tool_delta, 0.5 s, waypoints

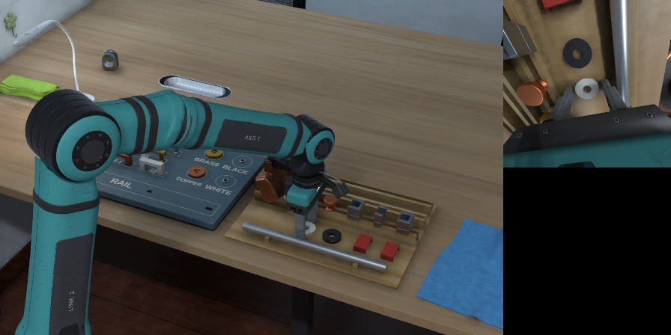R 100 1163 1411, 0 100 0, -43 0 -90, 54. Camera 1935, -1 58 81, 100 2 0

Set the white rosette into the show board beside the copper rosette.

R500500495500500500447
